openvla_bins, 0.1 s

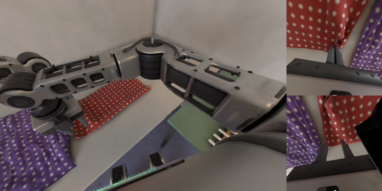R -246 120 371, 0 62 78, 76 -51 40, 42. L -327 35 462, 0 62 79, -77 51 -40, 3. Base. Head -17 52. Camera 1213, 0 -62 -78

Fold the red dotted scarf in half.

128 130 129 128 128 128 91 128 128 128 128 128 128 10 128 128 128 128 128
